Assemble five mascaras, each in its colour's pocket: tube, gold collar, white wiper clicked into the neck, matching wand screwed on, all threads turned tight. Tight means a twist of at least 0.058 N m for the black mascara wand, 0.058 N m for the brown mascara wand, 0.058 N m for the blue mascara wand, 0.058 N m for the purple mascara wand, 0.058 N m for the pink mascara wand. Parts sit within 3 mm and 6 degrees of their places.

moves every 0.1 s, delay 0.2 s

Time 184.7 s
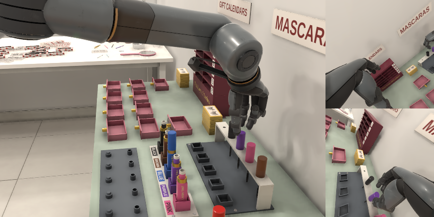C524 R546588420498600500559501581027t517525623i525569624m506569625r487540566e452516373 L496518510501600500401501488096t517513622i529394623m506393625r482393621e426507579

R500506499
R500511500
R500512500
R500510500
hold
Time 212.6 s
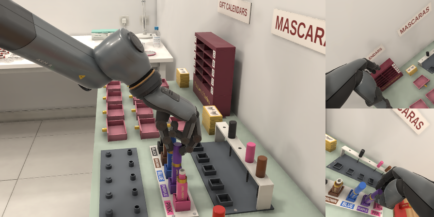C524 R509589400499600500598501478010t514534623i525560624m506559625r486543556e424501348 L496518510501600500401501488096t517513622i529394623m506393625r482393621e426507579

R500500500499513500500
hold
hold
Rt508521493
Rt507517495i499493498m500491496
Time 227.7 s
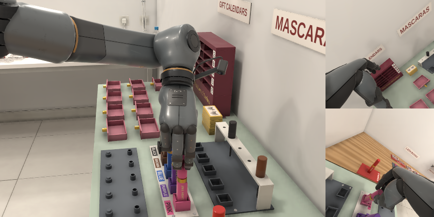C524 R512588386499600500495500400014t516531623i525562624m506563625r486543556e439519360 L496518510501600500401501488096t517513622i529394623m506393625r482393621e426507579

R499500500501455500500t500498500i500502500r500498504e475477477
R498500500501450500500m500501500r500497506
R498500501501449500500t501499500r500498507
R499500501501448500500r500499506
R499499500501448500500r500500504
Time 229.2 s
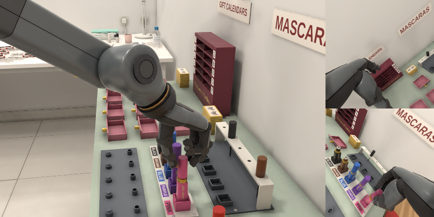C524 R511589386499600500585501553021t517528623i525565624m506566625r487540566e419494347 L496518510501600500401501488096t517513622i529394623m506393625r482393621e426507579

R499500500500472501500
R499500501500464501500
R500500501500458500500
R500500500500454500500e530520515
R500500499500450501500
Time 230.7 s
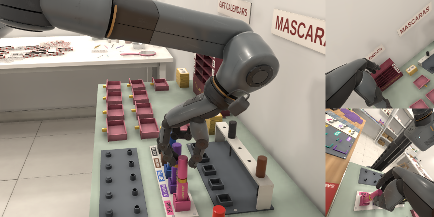C524 R511588386499600501401499514021t517528623i525565624m506566625r487540566e454513376 L496518510501600500401501488096t517513622i529394623m506393625r482393621e426507579

R501500499499481500500
R500500499499494500500
hold
hold
Rt500503500i500497500m500496500
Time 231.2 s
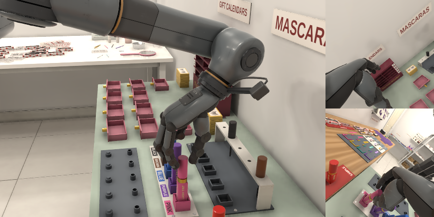C524 R511588386498600500404498472021t517528623i525565624m506566625r487540566e454512376 L496518510501600500401501488096t517513622i529394623m506393625r482393621e426507579

Rt500505500i500496500m500495500
Ri500496500m500495500
Rt500504500i500495500m500495500
Rt500499500i500499500m500494500
Rt500504499i500499499m500498499
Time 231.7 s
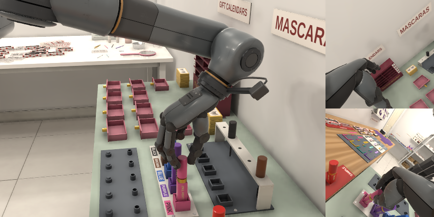C524 R511588386499600500404498473013t517531624i525561625m506561625r487540566e454512376 L496518510501600500401501488096t517513622i529394623m506393625r482393621e426507579

Rt501510497i500497499m500498498r500501498
Rt501513496i500496498m500498497r500500497
R500500500500502500500t501509497i500496499m500497498
R500500500500512500500t501508498i500495499m500495498r500500497
R500501500500525500500r500500497e502502504
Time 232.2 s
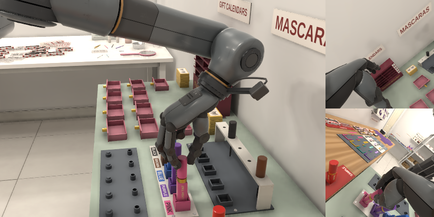C524 R511588386498600500404498474011t517533623i525561624m506561624r487540564e454512376 L496518510501600500401501488096t517513622i529394623m506393625r482393621e426507579

R500501499500538500500r500500497
R500501499500546499500
R499501499500549499500t501510497r500500497e492499485
R499501499500551500500t501512497i500495498m500495498
R499501500500551500500t502513496i500494498m500494498r500501498
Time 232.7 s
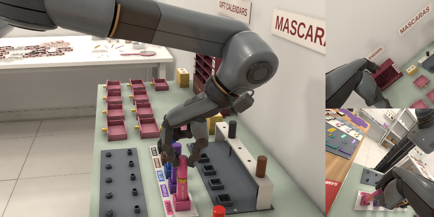C524 R511588386499600499409499542011t517532623i525560625m506560624r487540560e453513374 L496518510501600500401501488096t517513622i529394623m506393625r482393621e426507579

R499501500500551500500r500501498e472491466
R499501500500551499500
R499501500500550499500r500501499
R499501500500550499500e465479471 Le500501500
R499501501501550499500
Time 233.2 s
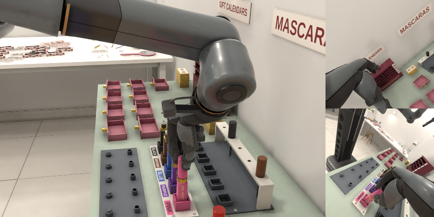C524 R511589386498600499482501598010t517533623i525560624m506560624r487541557e438508357 L496518510501600500401501488096t517513622i529394623m506393625r482393621e426507579

R499501501501549499500
R498501500500546500500
R498501501500537500500e482479493
R499501501500528499500
R500501501500524499500
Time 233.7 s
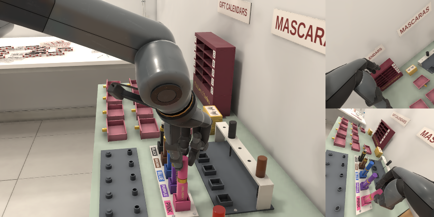C524 R511589386498600500563502578010t517533623i525560624m506560624r487542557e423496348 L496518510501600500401501488096t517513622i529394623m506393625r482393621e427507578

R500501501500523500500
R499501501500522500500
R499501502500521500500
R499501501500522500500
R500500501500522500500
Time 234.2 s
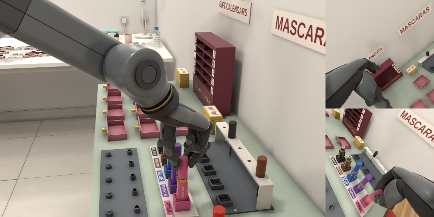C524 R511589386498600499589502545010t517533623i525560624m506560624r487542557e419493347 L496518510501600500401501488096t517513622i529394623m506393625r482393621e427507578

R500501501500523500500
R501501500500532500500
R501501500499543500500
R501501501499549500500
R501501500499550500500
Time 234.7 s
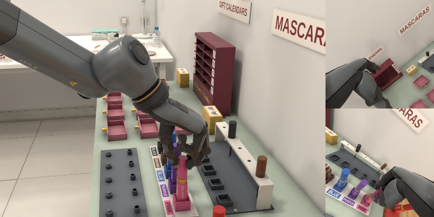C524 R511589386498600500599502490010t517533623i525560624m506560624r487542557e418497346 L496518510501600500401501488096t517513622i529394623m506393625r482393621e427507578

R501501500499550500500
R501501500499551500500
R500501500499551501500
R500501500499550501500
R500501500499546501500e527515522
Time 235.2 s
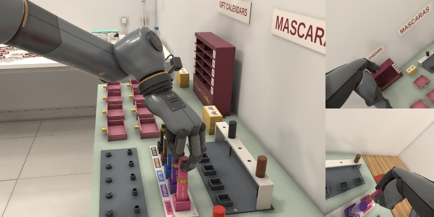C524 R512589386499600501550501414010t517533623i525560624m506560624r487542557e432508353 L496518510501600500401501488096t517513622i529394623m506393625r482393621e427507578

R500501501500539501500
R499500501500524501500
hold
R499500500500502501500
hold
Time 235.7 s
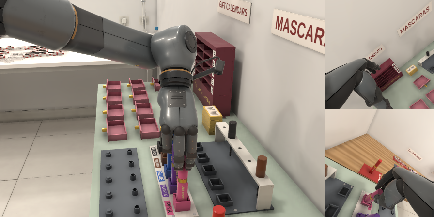C524 R512589386499600500496500400010t517533623i525560624m506560624r487542557e441513361 L496518510501600500401501488096t517513622i529394623m506393625r482393621e427507578

hold
R500500501500503500500t501510497i500495498m500495498r500501500
R500499500500505500500t501504499i500498499m500498499
Rt500499500i500501500m500501500r500499500
R500500500500498500500t500499500i500501500r500499500
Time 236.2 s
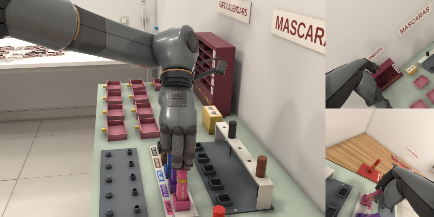C524 R512589386499600500492500400011t517533623i525561624m506560625r486543557e442514361 L496518510501600500401501488096t517513622i529394623m506393625r482393621e427507578

R500500500500489500500t500499500i500502500m500502500
R500500500500479500500t500498500i500502500m500502500
R499500500500466500500t500497500i500503500m500503500e482486483
R499500500501455500500
R499499500501449500500t500499500m500503500r500499504
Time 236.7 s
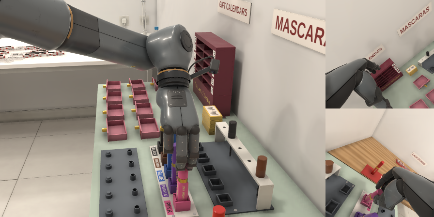C524 R512589386499600500522500402017t517530623i525564624m506563625r487542557e438511357 L496518510501600500401501488096t517513622i529394623m506393625r482393621e427507578

R498500500501448500500r500499505
R498500500501448500500r500499505
R499500501501448500500i500501500r500500506
R499500501501448499500t500499500r500500505e475480490
R499499499501451499500
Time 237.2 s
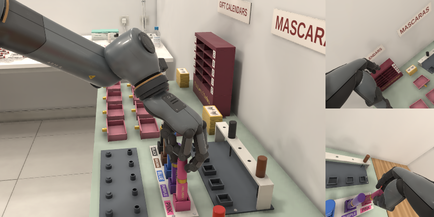C524 R511589386498600499593502462020t517528623i525565624m506566625r487540563e421501347 L496518510501600500401501488096t517513622i529394623m506393625r482393621e427507578

R500498498501459499500
R500500499501469500500
R501500499501474500500
R501500500501476500500e506490504
R500499499500477500500
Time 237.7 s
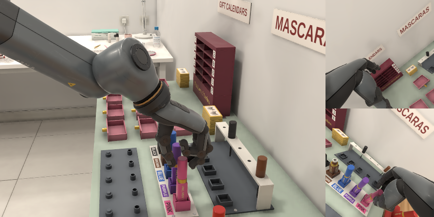C524 R511589386498600500595502532022t516528623i525566624m506566625r487541566e417495346 L496518510501600500401501488096t517513622i529394623m506393625r482393621e427507578

R500499499500477500500
R499500500500478500500
R499500501500478500500
R499501500499475501500
R499500500499468501500e516511506
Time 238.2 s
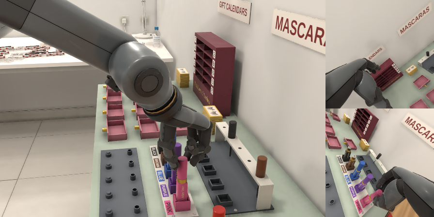C524 R511589386499600500574501568022t516528623i525566624m506566625r487541566e421493348 L496518510501600500401501488096t517513622i529394623m506393625r482393621e427507578

R499500500500462500500
R500499501501456500500
R500500500501451501500e533520520
R501500499500449501500
R501500499500448500500
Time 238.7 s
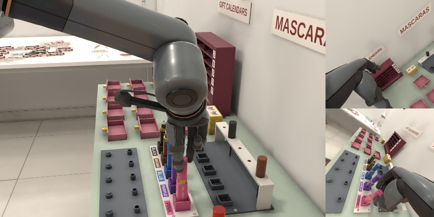C524 R511589386499600500509500600022t516528623i525566624m506566625r487541566e433502354 L496518510501600500401501488096t517513622i529394623m506393625r482393621e427507578

R500501499499448500500
R500501499499448500500e532515535
R501500500499448501500
R501500499498448500500e522504531
R501500499498448500500
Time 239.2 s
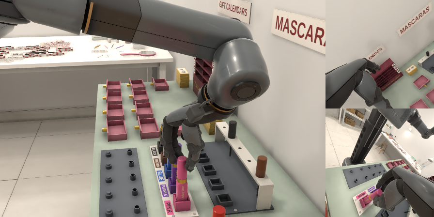C524 R511589386499600501423498564022t516528623i525566624m506566625r487541566e451511370 L496518510501600500401501488096t517513622i529394623m506393625r482393621e427507578

R501499499498449500500
R501500500499454500500
R500500499499460500500e501494501
R500500499499474500500
R500499499499489499500
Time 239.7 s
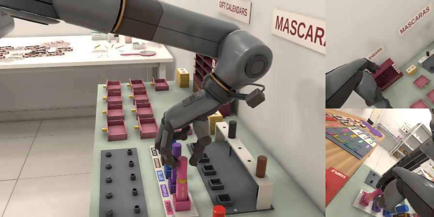C524 R511589386498600501402499481022t516528623i525566624m506566625r487541566e455510377 L496518510501600500401501488096t517513622i529394623m506393625r482393621e427507578

hold
hold
Rt500501500m500499500
Rt500504500i500496500m500495500
hold
Rt500504500i500496500m500495500
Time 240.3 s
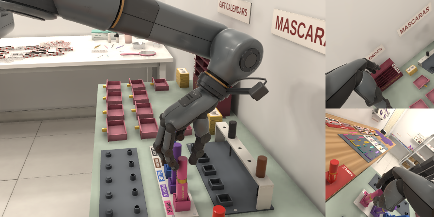C524 R511588386499600500404499472021t517528623i525566624m506565625r487541566e455509376 L496518510501600500401501488096t517513622i529394623m506393625r482393621e427507578

Rt500504500i500496500m500495500
Rt500499500i500496500m500494500
Rt500501500i500499500m500499499
Rt501509498i500498499m500496498r500500499
Rt502519494i500495498m500494496r500500497
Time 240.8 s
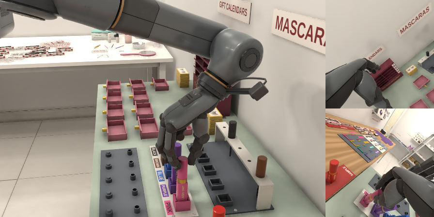C524 R511588386499600500404499472013t516530624i525560625m506558625r487541566e455509376 L496518510501600500401501488096t517513622i529394623m506393625r482393621e427507578

Rt503522492i499492497m500491495
Rt502520493i499491497m500490495r500500497
R500500500500509500500i499490496r500500497
R500501500500520500500
R500501500500533500500i499490497r500500497
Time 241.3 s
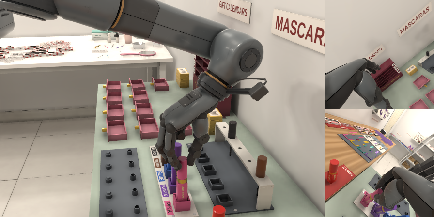C524 R511589386499600500404499474010t517534623i525561624m506559624r487541563e455510377 L496518510501600500401501488096t517513622i529394623m506393625r482393621e427507578

R500501500500545500500
R499501499500552500500r500501497e493500489
R499501499500553500500
R499501499500553500500
R499501500500554500500r500501498e472489465
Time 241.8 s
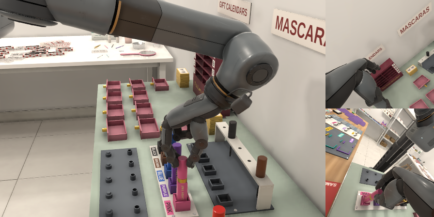C524 R511589386499600499412500547010t517534623i525560624m506559624r487541559e452511373 L496518510501600500401501488096t517513622i529394623m506393625r482393621e427507578

R499501500500553499500
R499501500501553499500
R498501500501554499500e462478468
R498501501500553499500
R499501501500549499500
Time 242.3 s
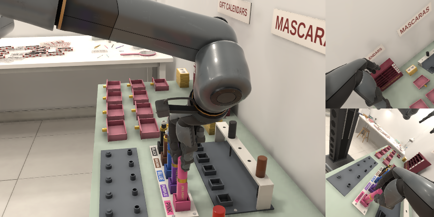C524 R511589386498600499491501600009t517534623i525560624m506559624r486542556e435503355 L496518510501600500401501488096t517513622i529394623m506393625r482393621e427507578

R499501501500542499500
R499501500500538499500e481479493
R499501501501532499500
R500501501501525500500
R500501501500521500500
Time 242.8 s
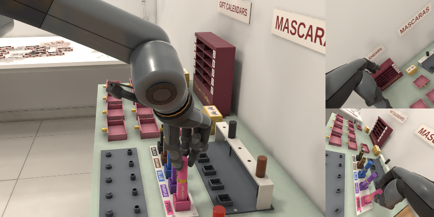C524 R511589386498600499567502574010t517534623i525560624m506559624r486542556e423493349 L496518510501600500401501488096t517513622i529394623m506393625r482393621e427507578

R500501501500520500500
R499501502501520500500
R499501501500523500500e490509494
R499501500500526500500
R500501500499528500500e494516495
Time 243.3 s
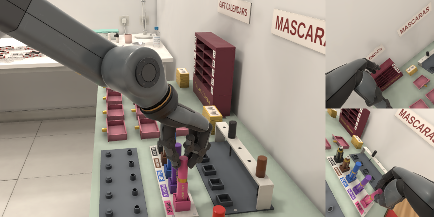C524 R511589386498600500591502542009t516534623i525560624m506559624r486542556e419492347 L496518510501600500401501488096t517513622i529394623m506393625r482393621e427507578

R501500500499529500500
R501501499499538500500
R502500500500547499500
R501500500500547499500
R501500500499541500500
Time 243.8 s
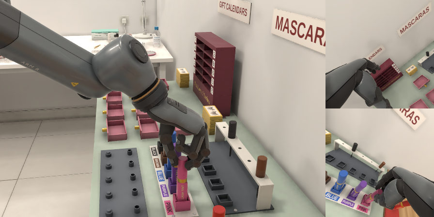C524 R512589386498600500598502482010t516534623i525560624m506559624r486542556e420500347 L496518510501600500401501488096t517513622i529394623m506393625r482393621e427507578

R501500500499531501500
R500500500499523500500
R499500500499513500500
R500500500
Rt507520493m500489496
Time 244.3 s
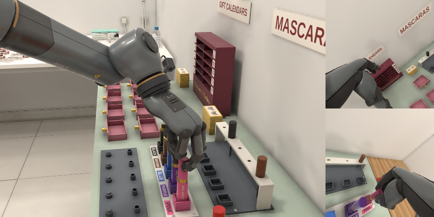C524 R512589386500600500571500429009t513534623i525559624m506560624r486542556e428506350 L496518510501600500401501488096t517513622i529394623m506393625r482393621e427507578

hold
Rt506516495i499493498m500491497
Rt502506498i500497499m500497498
Rt499500500i500501500m500500499
Rt500499500m500501500
Rt500499500i500502500m500502500
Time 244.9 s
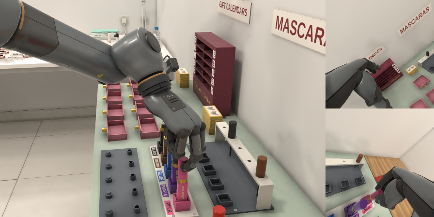C524 R512589386499600499570500428011t513532623i525559624m506560625r486542556e428506350 L496518510501600500401501488096t517513622i529394623m506393625r482393621e427507578

Rt501498500i500503500m500502500
R500500500t501495500i501506500m500506500r500500501
Rt502494500i501507500m500507500r500499505
Rt503496500m500505500r500497506
Rr500498507
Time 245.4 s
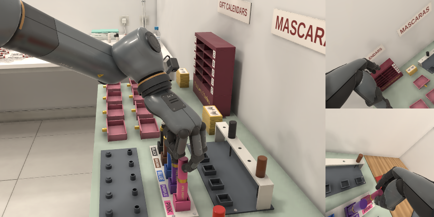C524 R512589386499600499569500428020t514528623i525565624m506565625r486542557e428506350 L496518510501600500401501488096t517513622i529394623m506393625r482393621e427507578

Rr500499505
R500499500r500500504
R500498500
R500489500500494500500
R500479500500486500500
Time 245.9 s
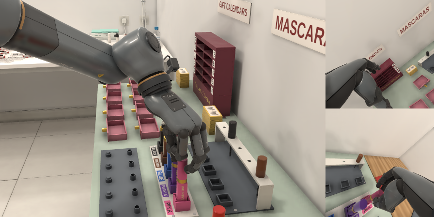C524 R512589386499600499569500428027t516525623i525568624m506568625r487540566e428506350 L496518510501600500401501488096t517513622i529394623m506393625r482393621e427507578

R502470500500482500500
R504463501500482500500
R508461502500482500500
R512462502500482500500
R517463503500482500500
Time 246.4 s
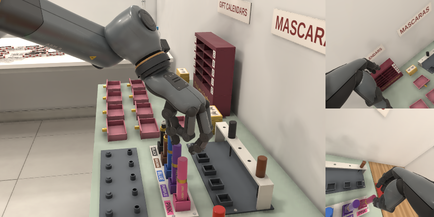C524 R513575386499600499586500449027t516525623i525568624m506569625r487540566e420497347 L496518510501600500401501488096t517513622i529394623m506393625r482393621e427507578

R520466503501482500500
R526471504501482500500
R531477505500482500500e515498507
R535488506500482500500
R538497506500482500500
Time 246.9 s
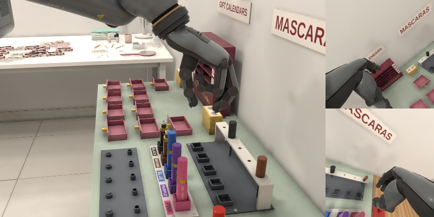C524 R525557388499600500598501481027t516525623i525569624m506569625r487540566e422493349 L496518510501600500401501488096t517513622i529394623m506393625r482393621e427507578

R536510506500483500500
R533519505500483499500
R526527504500482499500
R521533503499482499500
R516537502499482499500
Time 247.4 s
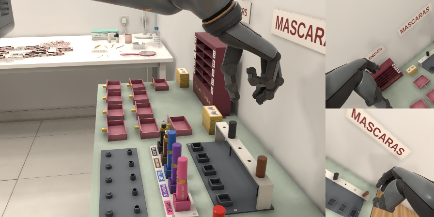C524 R543561391498600500599501514027t516525623i525569624m506569625r487540566e436500356 L496518510501600500401501488096t517513622i529394623m506393625r482393621e427507578

R512538502500482500500
R508537501500482500500
R505535501500482499500
R503528500500482499500
R501521499499483500500
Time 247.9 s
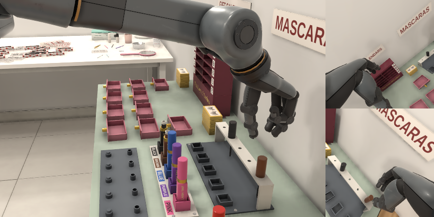C524 R550580393498600500589502546027t516525623i525569624m506569625r487540566e445511364 L496518510501600500401501488096t517513622i529394623m506393625r482393621e427507578

R500511500499489500500
hold
R499499500500499500500
hold
hold
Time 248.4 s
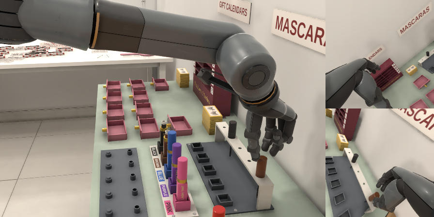C524 R551588393498600500578501563027t516525623i525569624m506569625r487540566e448516368 L496518510501600500401501488096t517513622i529394623m506393625r482393621e427507578

R500506499e500499501
R500512499
R500513500
R500510500
R500505500500500499500
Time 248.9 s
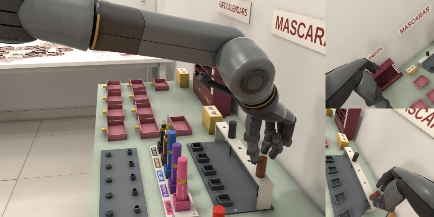C524 R550591393498600500577501563027t516525623i525569624m506569625r487540566e449517369 L496518510501600500401501488096t517513622i529394623m506393625r482393621e427507578

hold
hold
hold
Rt501502500i500498500m500497500
Rt501504500i500496500m500495500
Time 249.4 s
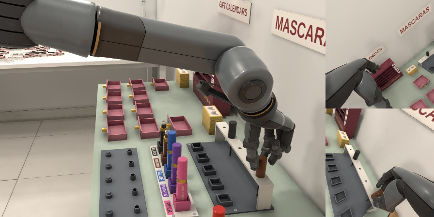C524 R550593393499600500577501563027t516525623i525568624m506568625r487540566e448518369 L496518510501600500401501488096t517513622i529394623m506393625r482393621e427507578

Rm500495500
R499500500t500503500i500496500m500494499
Rt500503500i500496500m500495499
Ri500496500m500495500
Rt500501500i500496500m500498500
Rt500498500i500496500m500501500
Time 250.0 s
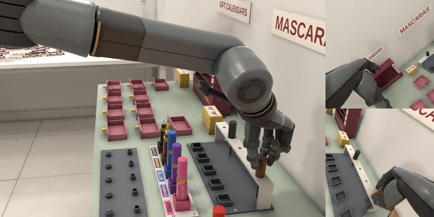C524 R550593393499600500577501563015t517530623i525562624m506561624r487540566e448518369 L496518510501600500401501488096t517513622i529394623m506393625r482393621e427507578

Ri500496500
Ri500495500
Ri500495500
Rt500501500i500498500
Rt500506499i500499499m500498499
